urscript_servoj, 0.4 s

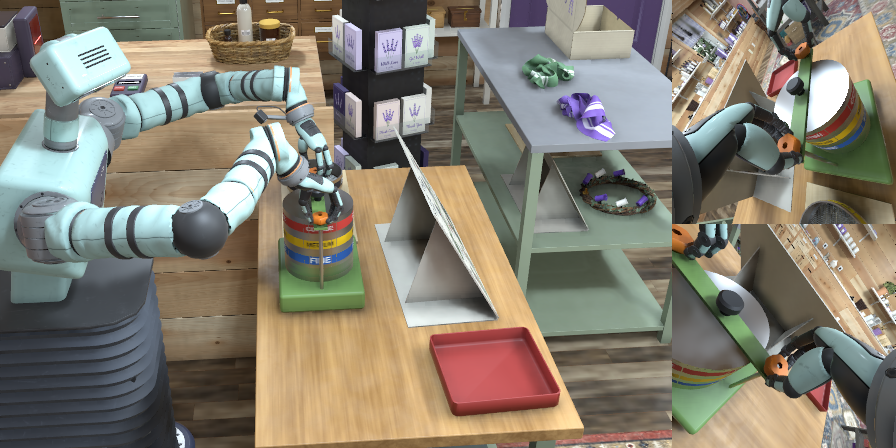R joints 105 54 -72 104 97 -91 93, 555 -73 1004, 0 0 -100, 99 17 0, 22, tips 14 22 104, 18 60 105, 2 54 104. L joints 84 61 -47 99 111 -84 31, 554 128 1004, 1 0 -100, -65 76 0, 24, tips 14 -21 104, 20 -56 105, 4 -59 105. Torso joints 168. Base. Camera 488 -1530 1847, 6 86 -51, 100 -7 -1
servoj([1.8338, 0.9495, -1.2636, 1.8068, 1.6865, -1.5845, 1.6210]) # right
rq_move(184) # right
set_thumb([0.014, 0.022, 0.104]) # right
set_index([0.018, 0.060, 0.105]) # right
set_middle([0.002, 0.054, 0.104]) # right
servoj([1.4602, 1.0567, -0.8188, 1.7251, 1.9409, -1.4725, 0.5327]) # left
rq_move(179) # left
set_thumb([0.014, -0.021, 0.104]) # left
set_index([0.020, -0.056, 0.105]) # left
set_middle([0.004, -0.059, 0.105]) # left
set_torso([0.168])
set_base([0.000, 0.000, 0.0000])

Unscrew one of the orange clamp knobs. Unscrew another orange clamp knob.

servoj([1.6345, 0.9663, -1.0240, 1.6669, 1.9484, -1.3555, 0.5297]) # right
rq_move(220) # right
set_thumb([0.013, 0.025, 0.103]) # right
set_index([0.018, 0.059, 0.105]) # right
set_middle([0.002, 0.055, 0.104]) # right
servoj([1.6736, 1.0689, -1.0866, 1.8856, 1.6857, -1.6987, 1.6224]) # left
rq_move(216) # left
set_thumb([0.015, -0.024, 0.104]) # left
set_index([0.019, -0.057, 0.105]) # left
set_middle([0.003, -0.058, 0.105]) # left
set_base([0.000, 0.000, 0.0003])
